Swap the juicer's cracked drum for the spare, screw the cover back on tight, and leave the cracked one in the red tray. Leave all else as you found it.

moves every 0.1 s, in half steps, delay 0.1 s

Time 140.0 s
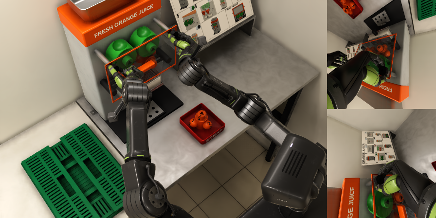C553 R504723499437500578568550554026t515527624i524568625m506567625r490543556l478542551e570761446 L455722460438500578455418465026t515472624i524432625m506432625r490457556l478458551e484715343

hold
Rt501509498i499495499m500497499 Lt500493499i499504500m500504499
R503496498502500499500t499500500i500499500m500499500 Lt501500500i500501500m500501500
R503496498503500498500t500498500i500502500m500502500 L502498499503498498500t500502500i500498500m500498500
R502498499505500494500t500496500i500504500m500504500 L502498499507498492500t500504500i500496500m500496500
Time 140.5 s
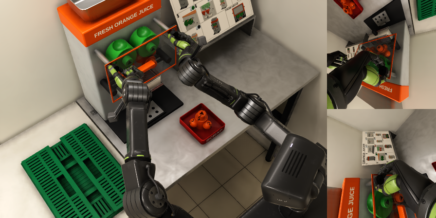C553 R504723499437500578568549554028t515525625i524569625m506568625r490543556l478542551e570762446 L455722460438500578455418465028t515474624i524431625m506431625r490457556l478458551e484715343

R502498499517500480500t501491500i500509500m500509500r500499502l500499501 L502498499519500478500t500508500i500492500m500492500r500501502l500501501
R503498498531500462500m500509500r500496504l501497503 L503500498533500460500t500508500i499491500m500492500r500502504l501503503
R503498498549500441500i500504500m500505500r500499505l500498504e532512529 L503500498550500440500i500496500m500495500r500501503l500501504
R502496499562500426500t500498500r500499503l501498506 L504500499564502425500m500499500r500501506l500501503
R503498500568500417500r500501505e563506545 L504498499569502419500t500501501i500502500l500501505
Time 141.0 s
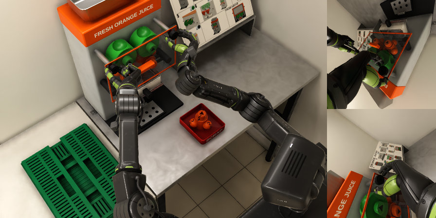C553 R504723499438500578578505562046t516516625i524577625m506577625r490541560l478540554e575764450 L455722460437500578431453444045t515482624i524422625m506422625r490459560l478460554e478720337

R503498500569500416500l501500504 L504498499569500416500r500501505
R506498501568500417500 L506498501569500416500r500500502l501501504
R506500501568500417500t500501500r500500502e586486538 L507496500571500417500r500500502
R504498499569500416500l500500501 L504498499571500417500e467566522
R503496500569500416500r500499501e592458523 L502498499571500417500
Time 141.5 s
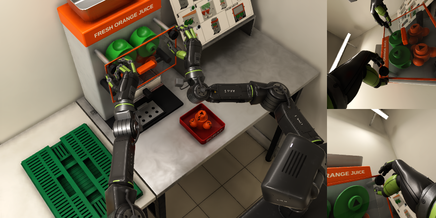C553 R504723499438500578550423539046t515516625i524577625m506577625r490541564l479539559e595763461 L455722460437500578430543443045t515483625i524423625m506423625r490460565l479461559e470728332

R502498499568500417500r500499501 L499500498569500416500e480572550
R503496498568500417500 L504498499571500417500
R503494498568498414500e576446498 L504496499571498417500e501556572
R504494499568498414500 L504498499569498416500
R503492498568500417500e551430482 L504496499571498417500e523546585
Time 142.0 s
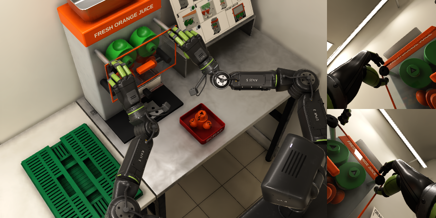C553 R504724499438500578465410472045t515517625i524577625m506577625r490540566l479539560e618751464 L455722460438500578501600501045t515483625i524423625m506423625r490460566l479461559e466746345

R500494497568500417500e534422472 L503498500571498417500
R499492496568500414500 L502496499571500415500
R501494494568500414500 L502498499571500415500e546530578
R500494493567500415500 L503496498569498416500
R499498496567500415500 L503496498569498416500e552510563
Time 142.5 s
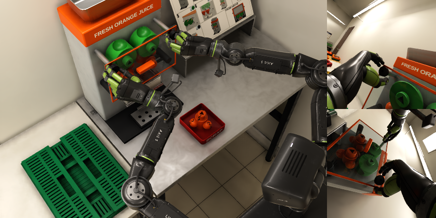C553 R505724500437499578423482438045t515517625i524577625m506577625r490540566l479539560e626730457 L455723460438500578564558551045t515483625i524423625m506423625r490460566l479461559e474757366

R499498496567500415500 L500498497569500416500
R498500494565502417500 L500496497567500420500
R498500494555502429500 L500498497556500431500e538490534
R501498494541502447500e457478472 L499498496542500449500
R501498494523500470500 L501496494524500472500
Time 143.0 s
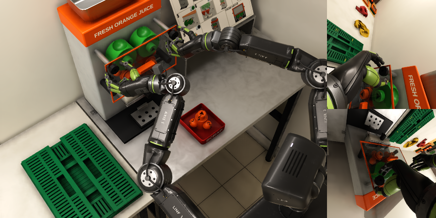C553 R505724500437500578449575459045t515517625i524577625m506577625r490540566l479539560e615715445 L455723460438500578571459557045t515483625i524423625m506423625r490460566l479461559e487758380

hold
L502496499
hold
R500498497t500506500i500494500m500495500 Lt500493500i500505500m500506500
Rt500512500i500488500m500489500 Lt500487500i500512500m500512500
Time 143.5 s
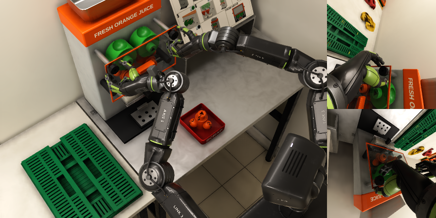C553 R505724500437500578456582464045t515517625i524577625m506577625r490540566l479539560e613713443 L455723460438500578567450554045t515483625i524424625m506423625r490460566l479461559e489757381

Rt500512500i500488500m500489500 Lm500512500
Rt500503499i499498500m500499500 Lt501496499i500501500m500502500
Rt500508498i499499499m500500499r500500498l500500498 Lt501491497i499501499m500502498r500500498l500499498
Rt501515496i499496498m500496498r500500497l501500497 Lt502484495i499505498m500505497r500500497l501500497
R499498496497500502500i499494498 L500498497497500502500t502482495i499508498m500507497l501500497
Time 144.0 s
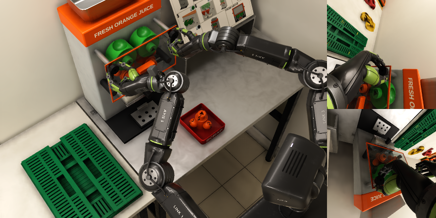C553 R505724500437500578455582464029t515525624i523568625m506569625r490540565l478539559e613714443 L455723460438500578568450554028t515474624i524431625m506431625r490460565l479461558e488757381

R499500496488500514500t501511497i500496499m500496499r500500497l501501497 L499498496488500514500t502482495i499509498m500508497r500500497l501499497
R499500496476500531500t501513496i499495498m500495498r500500497 L499498496476500531500r500500497l501500497
R499498496458500551500t502515496i499494499l500500498 L499498496458500551500t501483495l500500498
R499498496446500565500t502516496m499494498r500500497l500500498 L499496496447500567500r500500497l500500498e466504471
R501498494442498573500t503518495i499492498m499492498l500500498 L499496496444500572500
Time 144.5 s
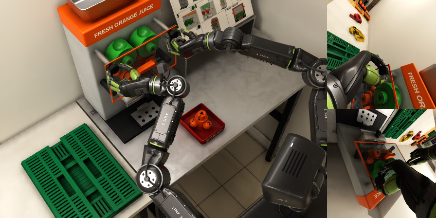C553 R505724500437500578439561450027t514526624i523567625m506568624r490540561l479540555e617717447 L455723461438501578576478561026t515473624i524431625m506432625r490460561l479461554e486758379

R501498494441498574500r500501497l500501498 L499496496441500571500e458496454
R501496494441500574500l500501498 L499496496441500571500r500499498l500499498
R501496494441500574500 L498496494442500573500e459484445
R501496494441500574500i499492498r500501499l500501498 L498496494442500573500
R502496496442500573500 L499494496441500571500r500499499l500499499e465474436
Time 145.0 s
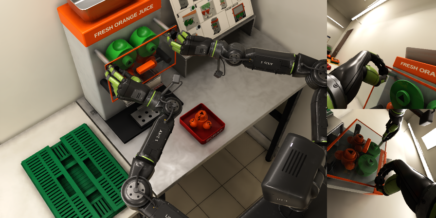C553 R504724500437500578426469440026t515526624i524567625m506568625r490541557l478541552e626730457 L455723460437500578557568546026t514473624i524432625m506432624r490459557l479460552e474757366

R502496496442500573500 L499494496441500571500
R502496496442500573500r499501499e466572525 L499494496441500571500e475464434
R502496496443500575500 L499494496441502571500m499507498r499499499
R502496496443500575500e444558512 L502494496441502571500e489454436
R502496496442500573500 L500494497441500571500
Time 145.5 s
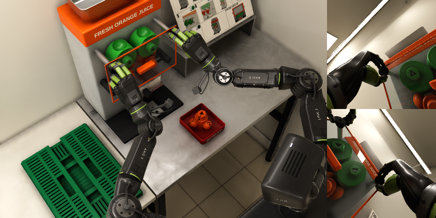C553 R504724500437500578465411472026t515527624i524567625m506568625r490542556l478542551e620749464 L455723460437500578502600501026t515473624i524432625m506432624r490458557l478459551e466748348

R502496496442500573500e429544498 L502494496441500571500e503450448
R503496498441502574500 L503494498441502571500
R505496496441502574500e419536485 L502494499441502571500e516446465
R503496498442500573500 L503494498441502571500
R503496498442500573500e422522473 L504494499441500571500
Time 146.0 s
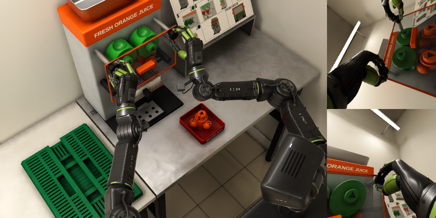C553 R504723500437500578539413531026t515527624i524567625m505568625r490542556l478542551e601761463 L455723460437499578436558449026t515473624i524431625m506432625r490458556l478459551e467735334

R505496496441502571500 L504494499439500573500
R505496496441502571500 L504494499438500571500
R505498496442500573500e430502460 L504496499440500570500t499483496i499509498e520482520
R505498496442500573500 L504496499441500571500
R505496496439500573500 L504496499441500571500
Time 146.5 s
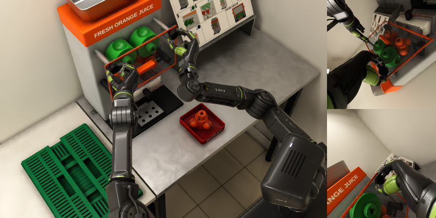C553 R504723500437499578577484562026t516527624i524567625m505567625r490542556l478542551e582765455 L455723460438499578425473440026t515472624i524431625m505432625r490458556l478459551e473724333

R505496496441500569500e455480463 L504496499441500569500
R504498495455500556500t500517495 L504496499452498556500
R504498495467500540500 L504496499465498541500
R505498496481500522500 L503498498481500522500
L503498498495500506500
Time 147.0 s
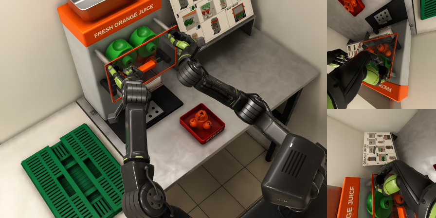C553 R504723500438500578568549554026t516526624i524567625m505567625r490542556l478542551e571762447 L455722460438500578454419464026t515472624i524431625m505432625r490458556l478459551e483716342

hold
hold
hold
hold
hold
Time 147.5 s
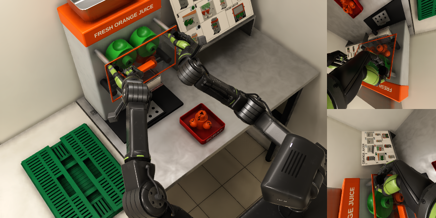C553 R504723500438500578568551554026t516526624i524567625m505566625r490542556l478542551e570761446 L455722460438500578455418464026t514472624i524431625m505432625r490458556l478459551e484715343

Rt499509498i499495499m500497499 Lt500492498i499505499m500504499
Rt500499500i500499500m500499500 L502498499502500499500t500499500i500500501m500501500
R502498496505500496500t500498500i500502500m500502500 Lt500502500i500498500m500498500
R502496496507500492500t500497500i500504500m500505500 L502498499505500494500t500504500i500496500m500496500
R502496499519498478500t499493500i500509500m500510500r500499502l500499501 L503498500517500480500t500510500i500491500m500491500r500501502l500501501
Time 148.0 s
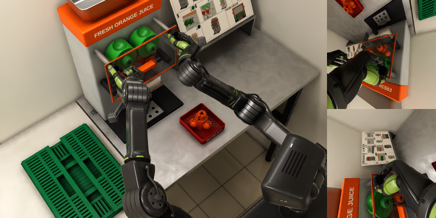C553 R504723499438500578569549554030t517524624i525569625m505567625r490542556l478542551e570762446 L455722460438500578454419463030t514474625i524429626m505430625r490458556l478459551e484715343

R503496500533500460500t499493500i499509500r501497503l501498505 L504498499531500462500t501510500i500492500m500491500r500501504l501503503
R503496500550500440500t499495500i499505500m501505500r500498506l500499504e532512529 L503500498549500441500t501506500i500497500m501496500l501502505
R503494498563500423500r500499504l501498504 L502500499562500426500r500501506
R504496499568500417500r500500503l500499504e561508545 L502498499569500419500l500500502
R503498500568500417500r500500502l501499504 L504496499569502416500r500501505l500499503
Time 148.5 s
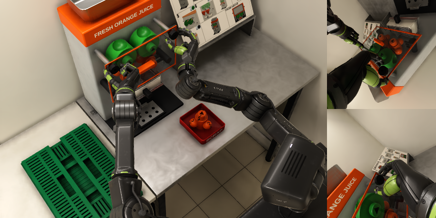C553 R504723499438500578577484561045t516517624i524577625m506576625r490540562l478539556e578765452 L455723460437500578425472440046t515483625i524423626m506422625r490459562l479461556e475723335

R506498501569500416500r500500502l500501503e579490543 L507498500571502415500r500500502
R506498501569500416500r500500502l501500502 L507498500572500416500r500500502l500500503
R506496501569498416500r500500502e591472532 L504498499571498417500e476548521
R503496500568498417500r500500502 L502498499569498416500e475556536
R503496500568500417500 L502500499569500416500l501500501e481562552
